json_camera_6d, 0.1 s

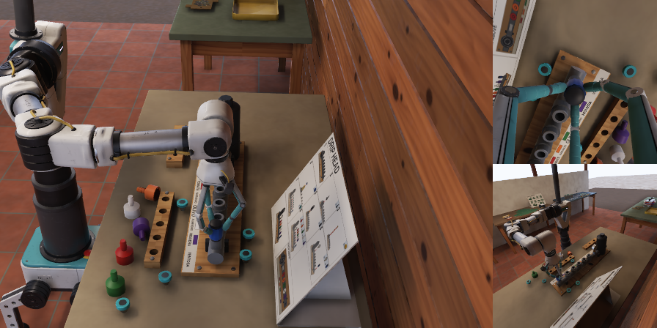R -74 150 1360, -3 82 57, -99 -8 7, 30, tips 0 -21 198, 18 11 198, -18 11 198. Base. Camera 1024, 2 -83 -56
{"arm": {"position": [-0.074, 0.150, 1.360], "rotation": [-0.109, 0.560, -0.821, -0.994, -0.084, 0.075], "gripper": 0.030, "thumb": [0.000, -0.021, 0.198], "index": [0.018, 0.011, 0.198], "middle": [-0.018, 0.011, 0.198]}, "base": [0.000, 0.000, 0.000]}

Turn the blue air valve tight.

{"arm": {"position": [-0.074, 0.150, 1.359], "rotation": [-0.653, 0.417, -0.632, -0.757, -0.381, 0.530], "gripper": 0.015, "thumb": [0.000, 0.000, 0.191], "index": [-0.010, -0.006, 0.187], "middle": [0.009, -0.005, 0.186]}, "base": [0.000, 0.000, 0.000]}
